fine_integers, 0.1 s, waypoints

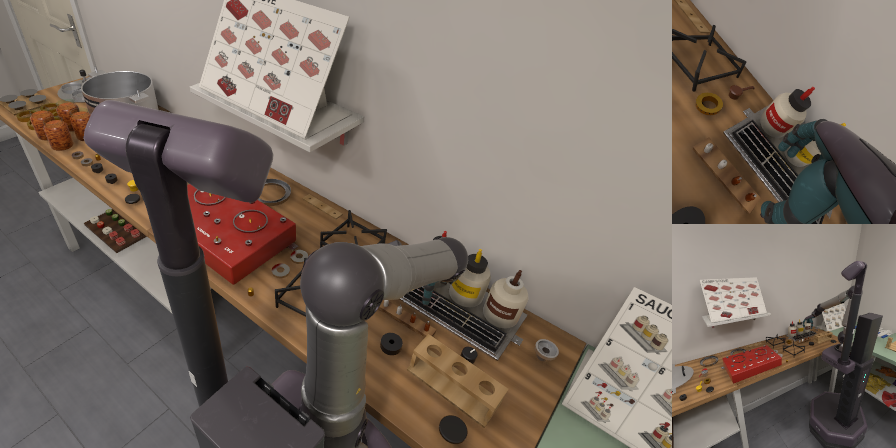R 459 37 150, 0 0 -100, 95 32 0, 64, tips 15 8 124, 24 86 125, 7 86 125, -10 40 66, -21 39 60. Base. Camera -252 -216 942, 61 46 -65, 64 -77 5
45860,3737,15037,-18288,-25485,-15,6379,1506,760,12435,2386,8641,12548,669,8637,12529,-1021,3996,6579,-2118,3883,5966,0,0,0

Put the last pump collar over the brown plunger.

42962,4510,12010,-15296,-27403,-132,6378,1515,728,12435,2383,8660,12547,666,8656,12532,-1039,4004,6506,-2157,3870,5985,2,-56,-2
